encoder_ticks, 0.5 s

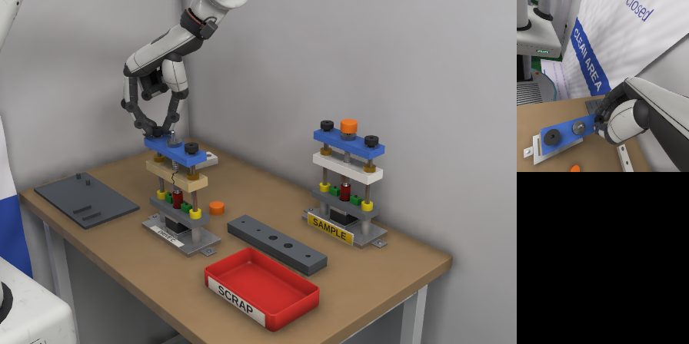R joints -5 29 85 -3 107 -164, 558 151 219, 0 0 -100, -61 79 0, 13, tips 22 50 176, 34 85 178, 8 83 177, -14 61 80, -31 59 72. Torso joints 531. Base. Camera -166 -754 651, 67 61 -42, 66 -75 -1
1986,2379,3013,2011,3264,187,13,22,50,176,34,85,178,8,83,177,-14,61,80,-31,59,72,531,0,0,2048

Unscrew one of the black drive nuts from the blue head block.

1985,2380,3010,2007,3269,185,19,23,46,176,34,89,178,8,86,177,-14,62,79,-30,59,73,531,0,0,2048
